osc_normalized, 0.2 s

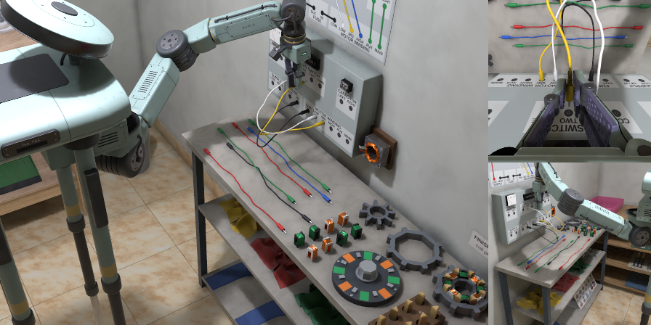R 802 -16 283, 12 0 -99, 0 100 0, 10. Base. Camera -186 -1264 1223, 42 66 -62, 85 -53 1

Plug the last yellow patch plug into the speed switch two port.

[0.000, 0.000, 0.000, 0.000, 0.000, 0.000, 1.00, 0.000, 0.000, 0.000]
